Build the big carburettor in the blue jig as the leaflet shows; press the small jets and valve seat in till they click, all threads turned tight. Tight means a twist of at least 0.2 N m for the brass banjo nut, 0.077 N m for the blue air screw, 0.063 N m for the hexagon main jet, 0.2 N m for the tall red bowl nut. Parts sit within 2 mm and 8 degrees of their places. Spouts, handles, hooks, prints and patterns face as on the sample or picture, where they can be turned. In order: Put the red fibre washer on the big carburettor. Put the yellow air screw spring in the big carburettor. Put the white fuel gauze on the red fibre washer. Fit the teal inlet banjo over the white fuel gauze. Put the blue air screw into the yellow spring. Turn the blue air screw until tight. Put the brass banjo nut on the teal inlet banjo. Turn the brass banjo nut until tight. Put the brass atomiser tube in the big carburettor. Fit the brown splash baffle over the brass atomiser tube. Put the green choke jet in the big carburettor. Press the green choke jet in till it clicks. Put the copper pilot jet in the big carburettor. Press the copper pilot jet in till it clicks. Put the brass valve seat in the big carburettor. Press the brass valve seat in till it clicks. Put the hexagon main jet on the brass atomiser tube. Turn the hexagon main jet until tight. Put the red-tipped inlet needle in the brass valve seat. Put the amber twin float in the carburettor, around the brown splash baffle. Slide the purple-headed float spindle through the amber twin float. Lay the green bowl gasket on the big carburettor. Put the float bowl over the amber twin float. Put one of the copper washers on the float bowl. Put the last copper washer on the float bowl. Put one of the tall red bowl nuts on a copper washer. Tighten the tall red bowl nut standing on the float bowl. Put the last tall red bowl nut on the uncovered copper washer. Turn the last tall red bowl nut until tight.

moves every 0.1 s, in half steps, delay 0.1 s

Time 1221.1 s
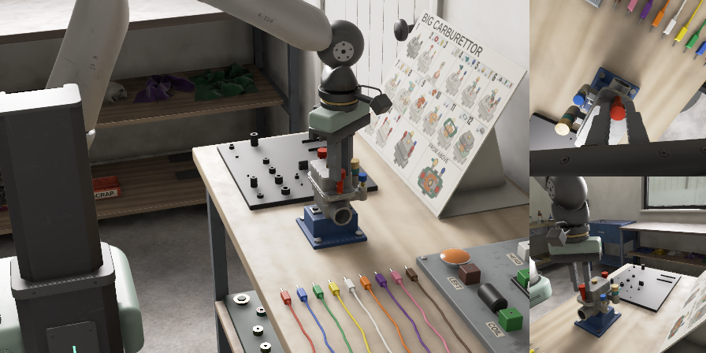C526 R528668586500600500427501432017e446573579

R500498500500610500500
R500498500500610500500
R500498500500610500500e498502510
R500498500500612500500
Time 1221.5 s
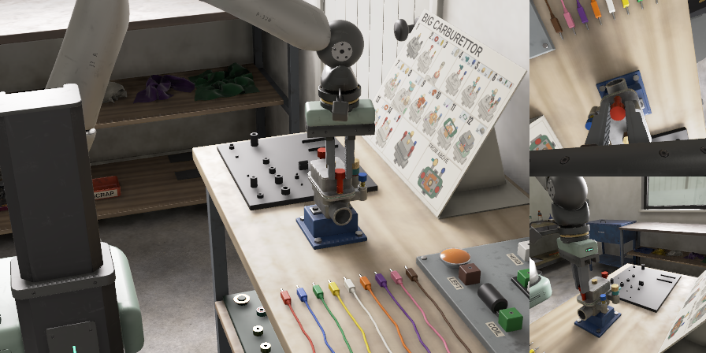C526 R528668586500600500400500508017e445573582

R500498500500610500500
R500498500500610500500
R500498500500604500500
R500498500500564500500
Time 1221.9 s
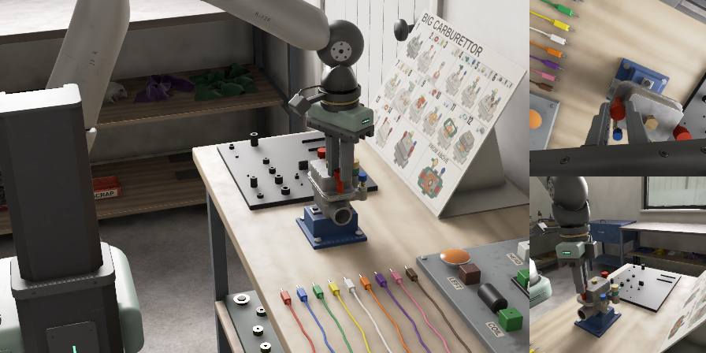C526 R528668586500600500439500579017e445574586

R500498500500522500500
hold
hold
R500498500500494500510
